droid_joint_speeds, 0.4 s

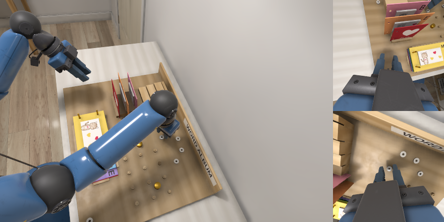R joints -21 36 70 2 -95 -9, 641 11 51, 18 10 -98, 50 -86 0, 25. L joints 27 -9 141 26 -105 -34, 415 282 124, 54 -20 -82, -34 -94 0, 24. Torso joints 622. Base. Camera 444 -284 692, 30 49 -82, 93 -34 14

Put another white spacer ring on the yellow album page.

[0.00, 0.00, -0.02, 0.00, 0.02, 0.00, 0.73, 0.00, 0.00, 0.00, 0.00, 0.00, 0.00, 0.75, 0.000, 0.000, 0.000, 0.000]
